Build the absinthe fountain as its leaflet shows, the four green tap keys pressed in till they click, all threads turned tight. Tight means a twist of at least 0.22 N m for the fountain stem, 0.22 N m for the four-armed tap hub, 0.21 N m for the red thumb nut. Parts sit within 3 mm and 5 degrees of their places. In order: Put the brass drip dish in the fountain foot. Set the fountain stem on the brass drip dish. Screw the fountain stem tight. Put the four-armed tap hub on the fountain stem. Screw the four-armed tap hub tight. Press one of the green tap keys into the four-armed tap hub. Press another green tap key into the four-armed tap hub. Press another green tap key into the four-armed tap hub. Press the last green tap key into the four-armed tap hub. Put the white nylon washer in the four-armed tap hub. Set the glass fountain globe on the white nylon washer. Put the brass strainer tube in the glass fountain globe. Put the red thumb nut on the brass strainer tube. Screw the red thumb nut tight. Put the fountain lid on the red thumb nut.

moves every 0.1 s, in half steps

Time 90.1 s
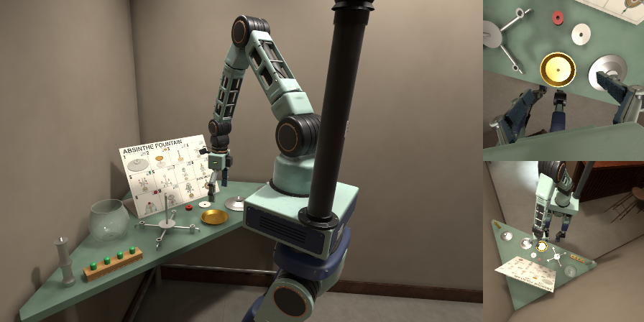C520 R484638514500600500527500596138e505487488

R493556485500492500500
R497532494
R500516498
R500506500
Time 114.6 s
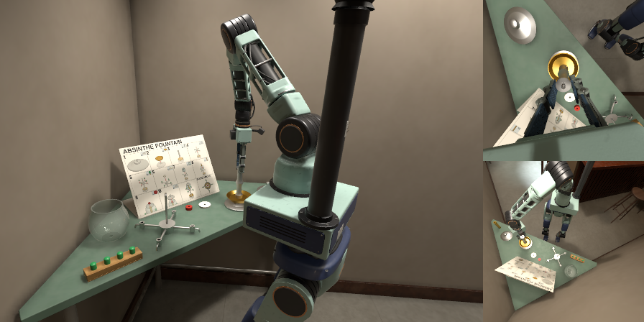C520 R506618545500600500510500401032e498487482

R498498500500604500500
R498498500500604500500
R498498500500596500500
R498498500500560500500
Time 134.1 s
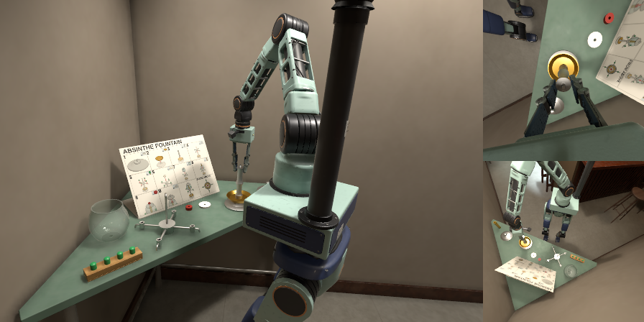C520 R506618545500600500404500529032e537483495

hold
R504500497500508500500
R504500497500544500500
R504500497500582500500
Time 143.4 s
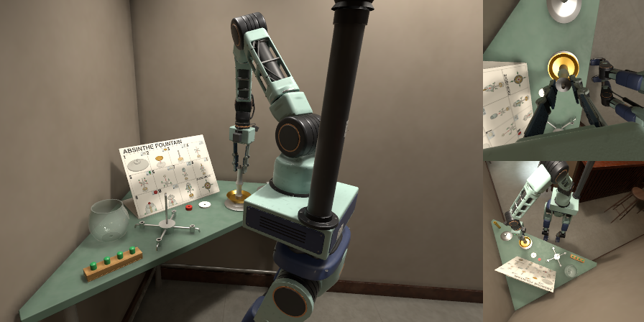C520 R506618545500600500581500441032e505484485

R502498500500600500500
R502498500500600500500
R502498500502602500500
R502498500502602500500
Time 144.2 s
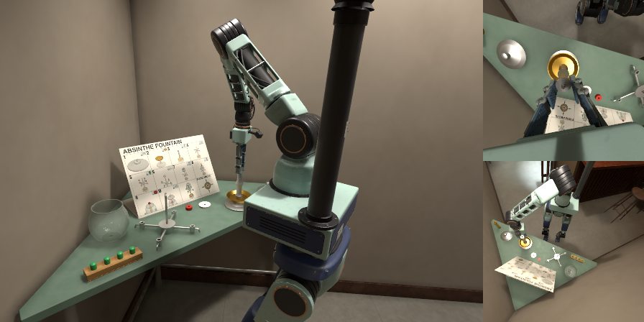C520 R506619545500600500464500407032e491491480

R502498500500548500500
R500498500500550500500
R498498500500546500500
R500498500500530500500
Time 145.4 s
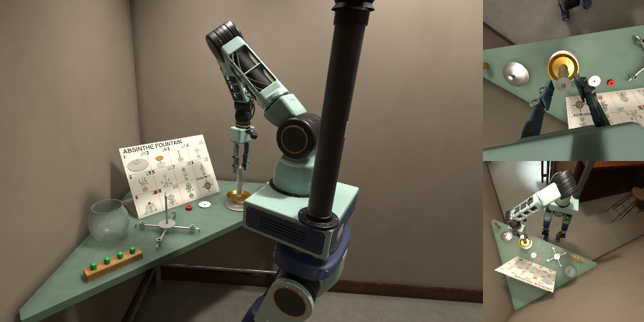C520 R506617545500600500434500425050e488493479

R497436496500496500500
R485434486500474500500
R473454476500450498497
R464476470500436498500
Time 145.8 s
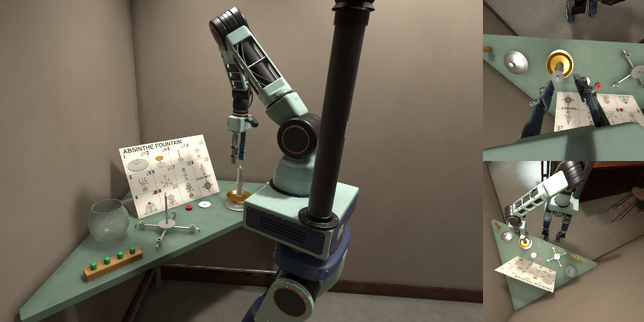C520 R503606542500600500449500414050e490485471

R461492466500432498500
R461498466500430500500
R462500468500432500500
R462502468498432500500
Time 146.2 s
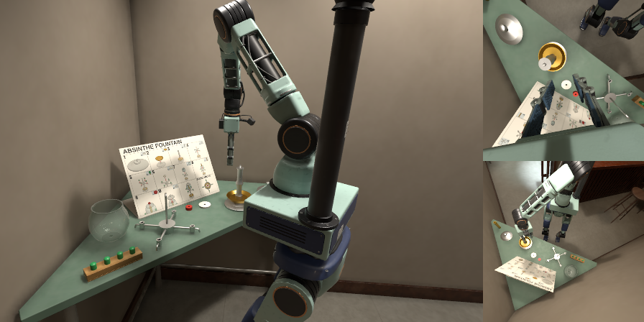C520 R494605535500600501505501400047e493480466

R462502468498432500493
R461502466500430500500
R461504466500432500500
R459504467500430500500
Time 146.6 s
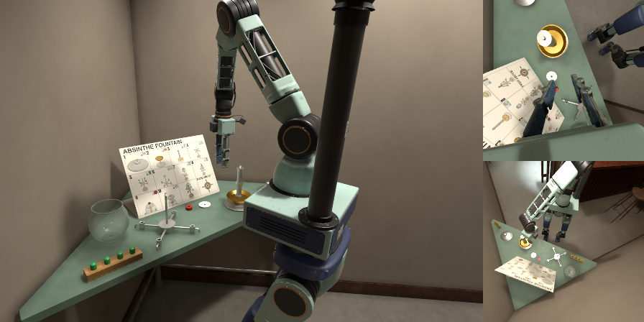C520 R485605528500600500555500416040e496477463

R462504468500430500500
R462502468500430500500
R464502468500432500500
R464504468498432500500
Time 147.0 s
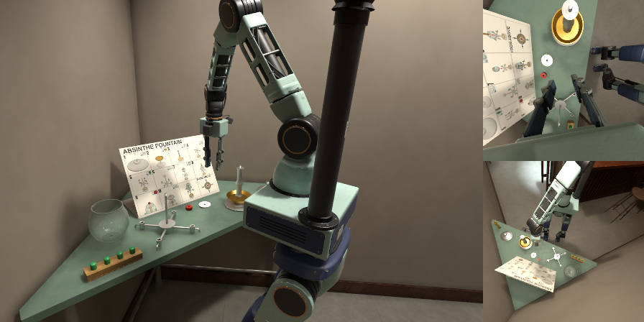C520 R477606521500600500590500456040e498475461

R461504466498430500500
R460502469500432500500
R462502468500432500500
R461504466500430500500
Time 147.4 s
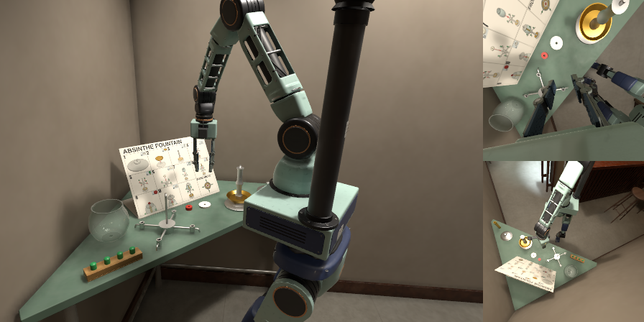C520 R468607514500600500600500507040e499474460

R462504468500432500500
R461504466500432500500
R462502468500432500500
R462502468498430500500
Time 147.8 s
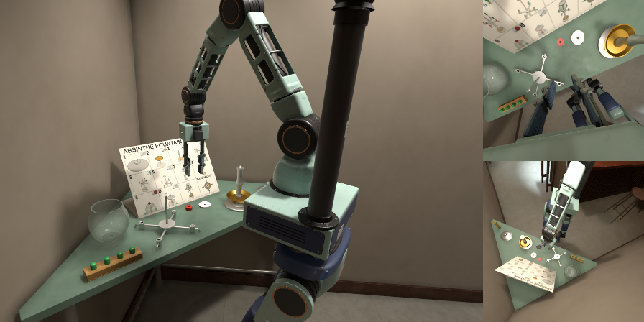C520 R460607507500600500583499556040e498474460

R462504468498430500500
R461504466500430500500e491504498
R461504466500430500500e491504496
R461504466500432500500e492504499
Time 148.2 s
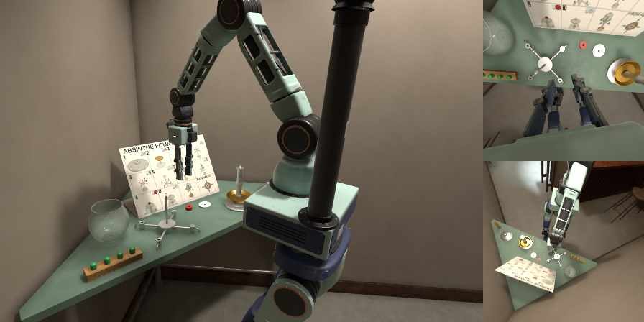C520 R451608500501600500543500590040e497475460

R464504468500432500500
R461502466500430500500
R462502468500432500500
R462504468498432500500
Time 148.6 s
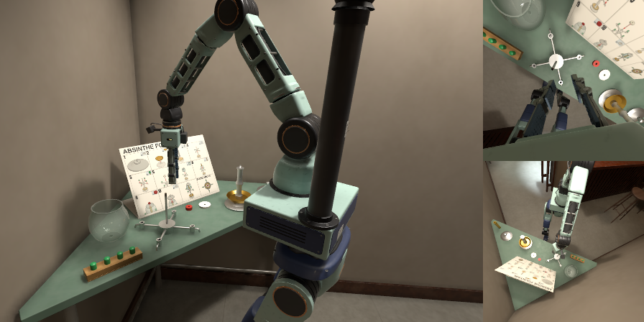C520 R443609493501600500492500600040e495476460

R462506468498432500500
R471512475500448502500
R481516483500466502500
R490516492500482500500
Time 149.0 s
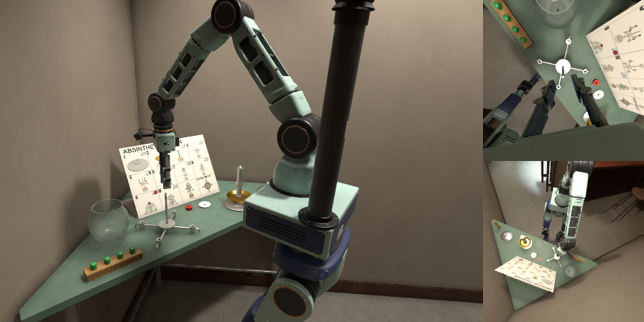C520 R437612488500600500458500591040e493478462

R496512499500494500500
R500508500
hold
hold
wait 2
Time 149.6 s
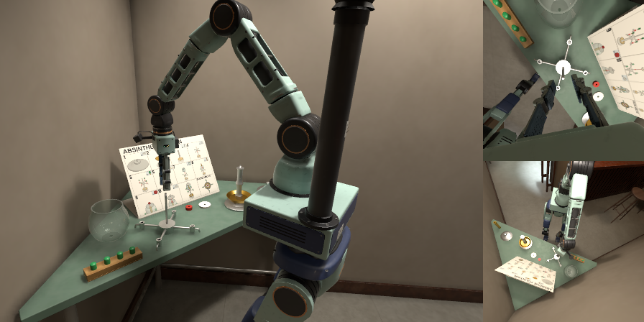C520 R437613488500600500457500590040e492479463

hold
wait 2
R502514500
R504530499
R504552499500502500500
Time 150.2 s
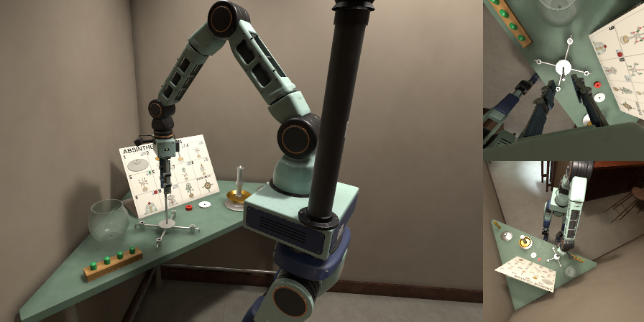C520 R437617488500600500457500590040e490481463

R500568500500504500500
R500578500500504500500
R498578500
R500576500500502500500
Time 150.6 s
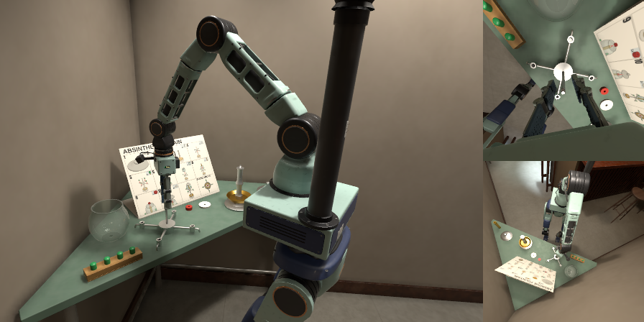C520 R437634488501600500459500591040e483490467

R502574500500504500500
R500562500
R500548500
R500526500
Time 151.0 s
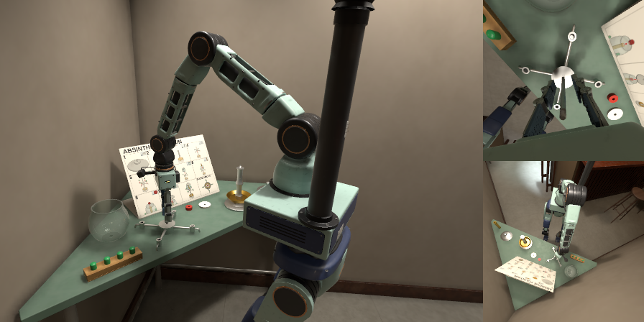C520 R437646488501600500461501592040e476499470

hold
R500500500
R500500500500500502460
hold
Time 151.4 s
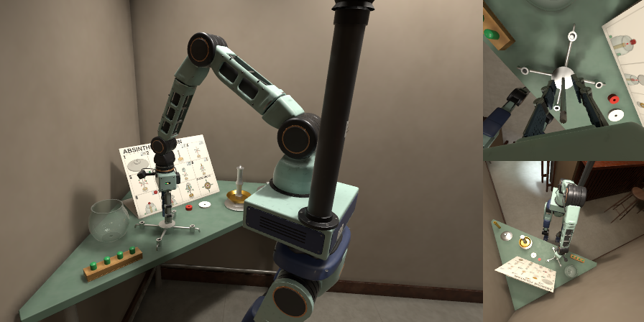C520 R437647488500600500461500592036e476500471

hold
hold
hold
hold
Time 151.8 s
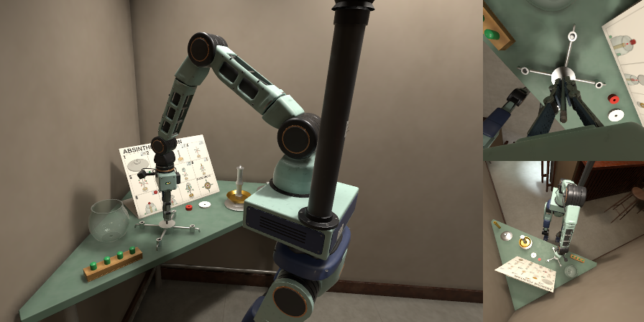C520 R437647488500600500461500592007e476500471

hold
hold
R500478500
R500452500
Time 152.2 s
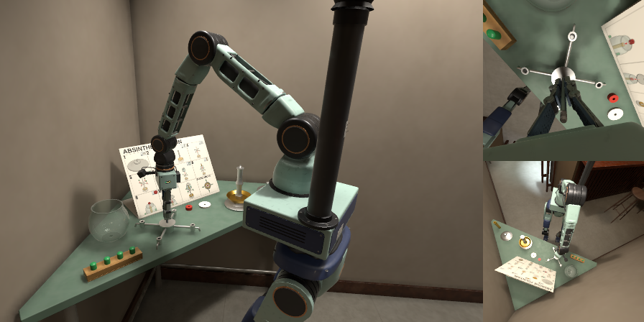C520 R438646488500600500461500592007e477499471

R498418500
R500394500
R500384500
R505388503500498500500
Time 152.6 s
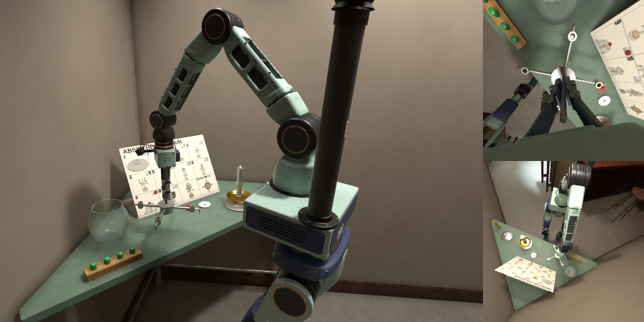C520 R437625488500600500460500592007e486485466

R526406522500490500500
R550422540500480498500e562454497
R569436554500474498500
R576446559500470500500
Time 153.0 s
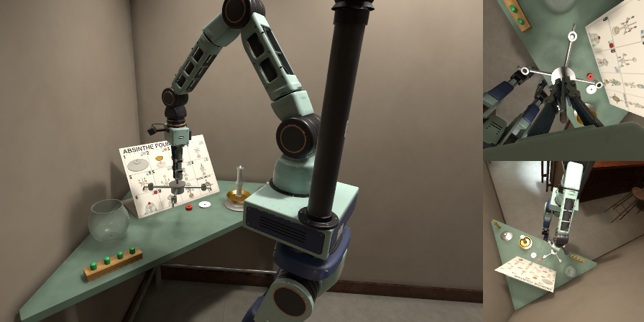C520 R449606497500600500446500584007e500475465

R580452561500468500500
R583452564500468500500
R581452562500470500500
R580454561500470498500
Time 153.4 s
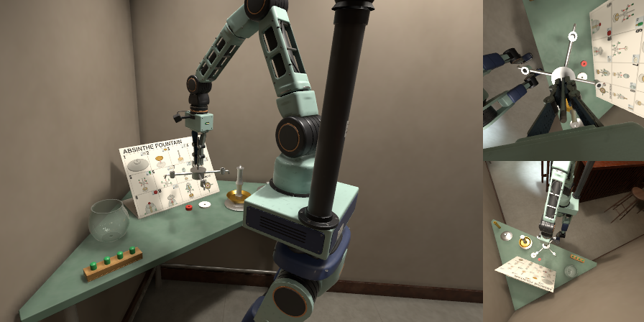C520 R467596510499600499428500569007e515469466

R581458564502470498500
R581468564502470500500
R585480566502468500500
R588490567502468498500
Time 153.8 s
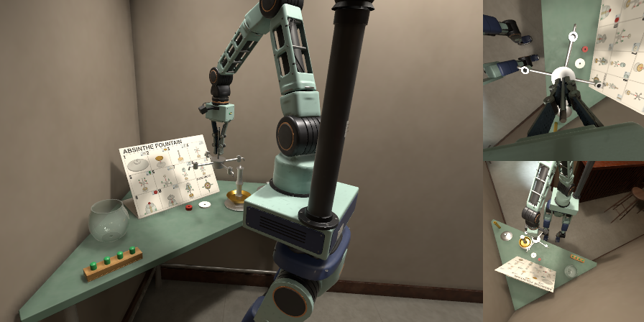C520 R485591524500600500414500550007e525467467

R588494567500468498500
R585496564500468500500
R566504551502476500500
R547512534502484500500
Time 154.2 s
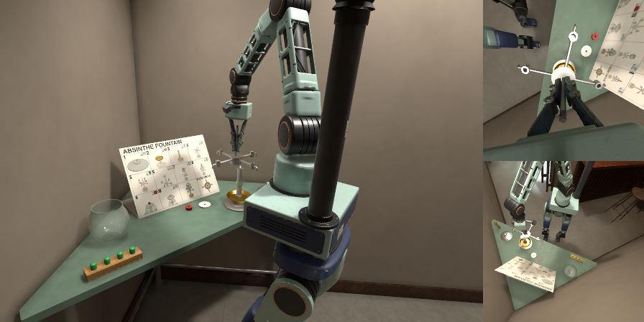C520 R502592536500600500405500532007e531468473

R522512518502490500500
R507510507
hold
hold
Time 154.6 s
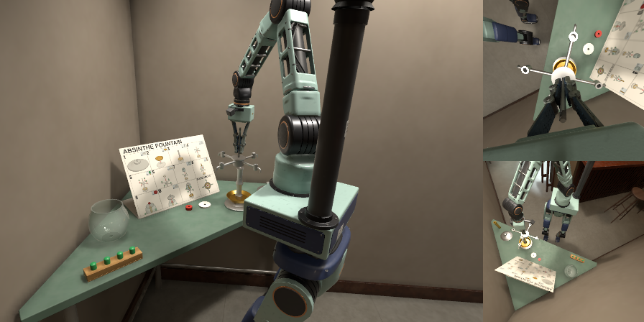C520 R503594538500600500404500529007e532469475

R500496500
hold
hold
R505498515500502500500
R509500529
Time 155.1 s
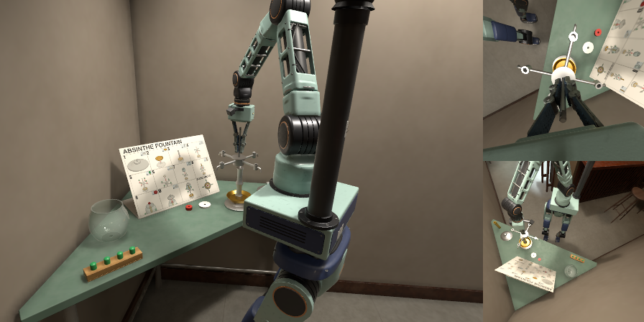C520 R504594539500600500404500529007e532470476

R513502536500504500500
R512502532500504500500
R508504519
R503508508
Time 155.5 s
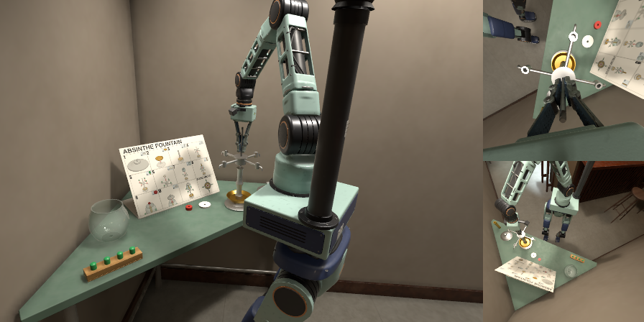C520 R506596545500600500405500531007e532472480

R500512500
R500514498
R500514498
R500514500
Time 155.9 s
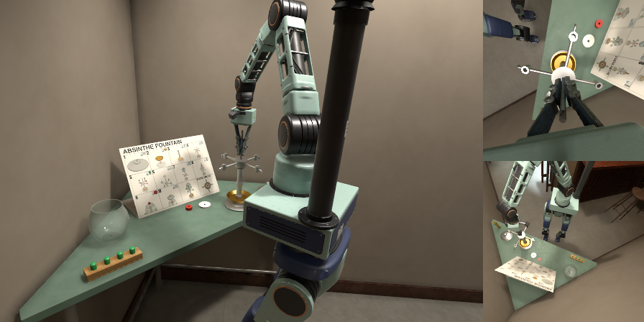C520 R506599545500600500405500531007e532473482

hold
hold
R500500500500544500500
R500500500500586500500
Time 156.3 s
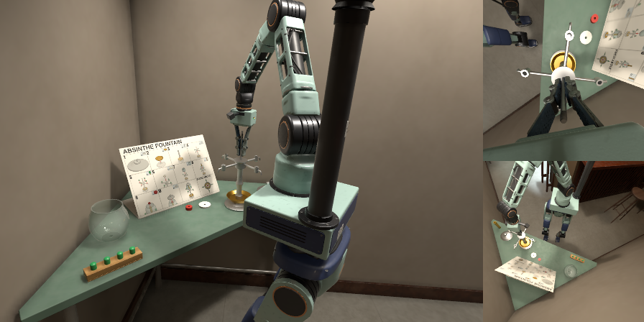C520 R506600545500600500414500551007e531474482

R500500500500602500500
R500500500500604500500
R498500500500600500500
R498500500500600500500
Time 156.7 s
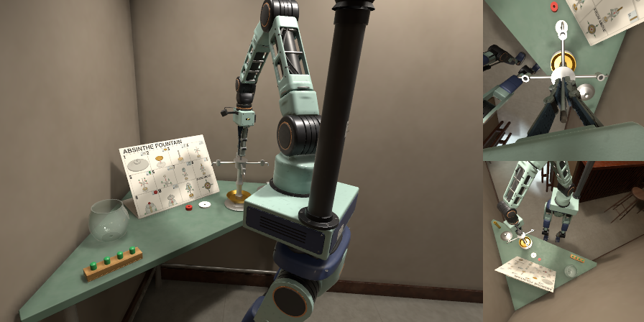C520 R506600545500600500464500593007e526474481

R498500500500602500500
R498500502500604500500
R498500502500602500500e468504492
R498500502500602500500
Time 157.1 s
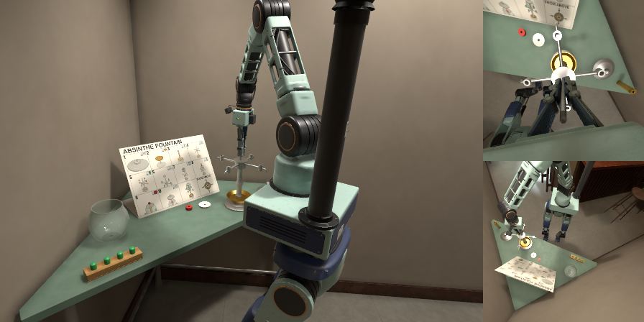C520 R506600545500600499548500588007e520474479

R498500502502602500500
R498500502502602500500
R498500502502602502500
R498500502500602502500
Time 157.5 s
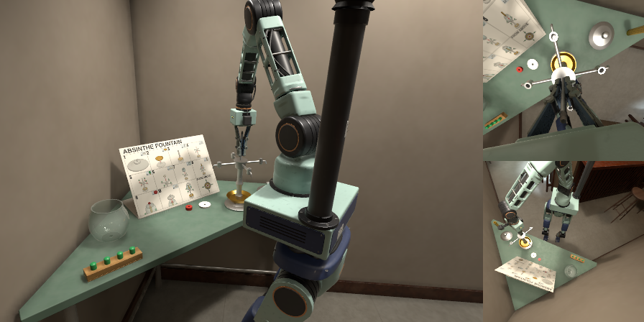C520 R506600545500600500596500529007e514475477

R498500502500602500500
R498500502500602500500
R500500502502604500500
R500500502502600500500e464512490
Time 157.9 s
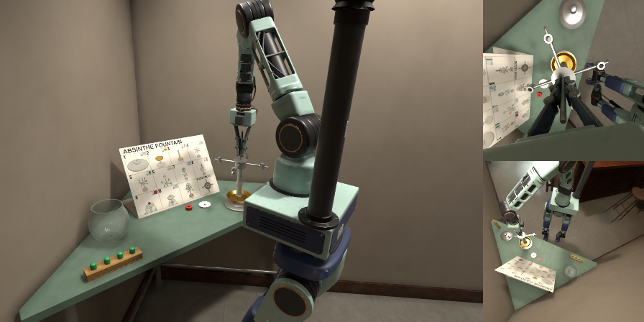C520 R506600545500600500593500463007e508476475

R500500502500600500500
R500500502500604500500
R498500502500604500500
R498500502502602500500
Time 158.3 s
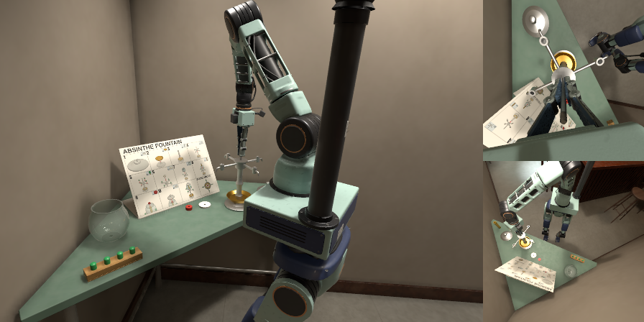C520 R506600545500600499541499409007e500479474

R498500502502602500500
R498500502500602500500
R498500502500602500500
R498500502502594500500e462524491
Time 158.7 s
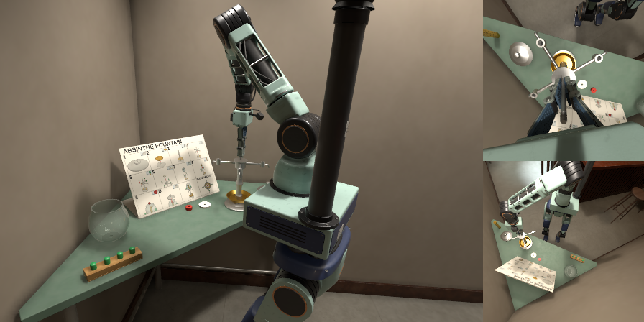C520 R506600545500600499458499409007e493483472

R498498502502560500500
hold
R498498502500502500500
hold
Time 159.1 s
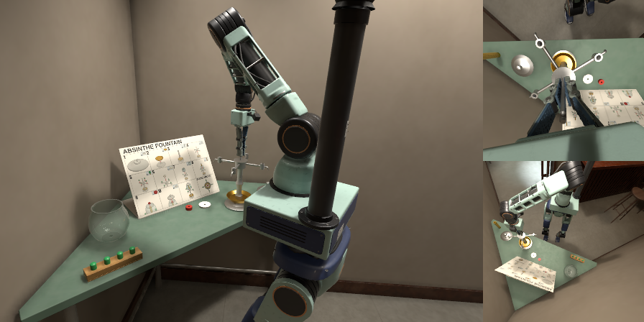C520 R506600545501600500443500418007e489485471

R498502502500500500540
R498502502500500502540
R500502500500498500540
R502500498500498500540
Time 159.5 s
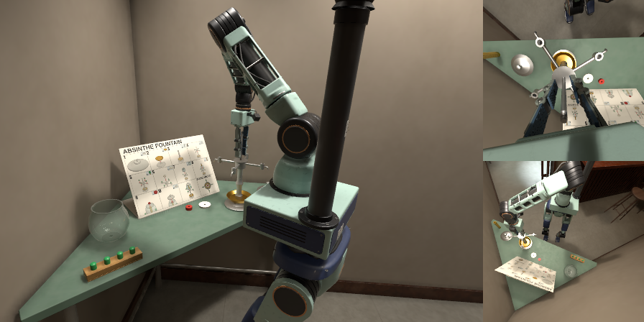C520 R506600546500600500443500418033e490486472

R500500498500498500540
R500500500500500500529
hold
hold
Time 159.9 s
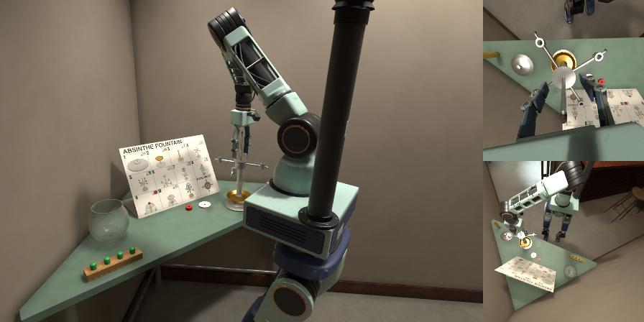C520 R506600545500600500443500418076e490485471

R500502498500492500500
R500502498500458500500
R500504500500422500500
R502504502500404500500
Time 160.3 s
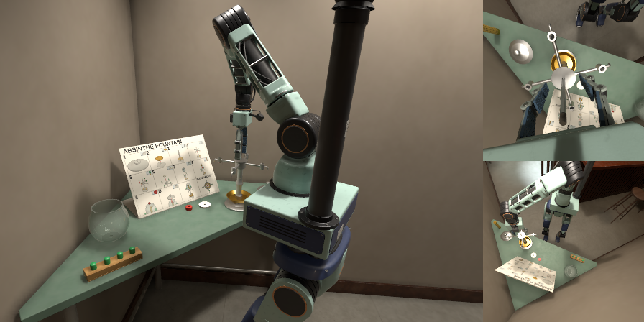C520 R506601545500600500479500402076e493484472

R502504500500402500500
R500502500500400500500
R500504500500400500500
R500504500500398500500
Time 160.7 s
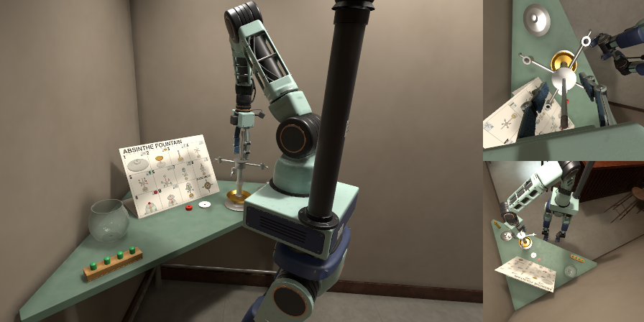C520 R506602545500600500552500415076e500480475

R502504500500400500500
R500502500500402500500
R500504500500402500500
R500504500502402500500
